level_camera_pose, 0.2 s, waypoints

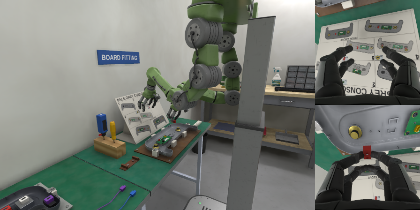R 102 412 1190, -29 93 24, -64 0 -77, 11, tips 18 -13 145, 18 13 146, -18 5 142, -18 -5 142. L -78 308 1150, -22 92 34, -70 10 -71, 69, tips 18 42 147, 18 -43 147, -18 -42 147, -18 42 147. Base. Camera 519, 0 25 97, 100 1 0
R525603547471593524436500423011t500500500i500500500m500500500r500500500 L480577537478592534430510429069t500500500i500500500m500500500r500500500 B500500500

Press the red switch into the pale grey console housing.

R522607534468592521444500417000t500531482i500458470m500468476r500533477 L480577538478592534430510429070
